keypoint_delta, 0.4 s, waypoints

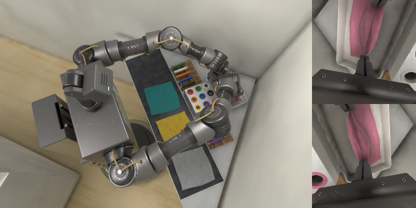R 358 1106 438, 23 97 9, 90 -25 36, 2. L 308 1107 562, 23 97 9, -90 25 -36, 3. Base. Camera 1969, -5 93 35, 100 6 0

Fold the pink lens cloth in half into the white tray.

R494513498482503492491504496 L495513498480503492489505496 B500500500
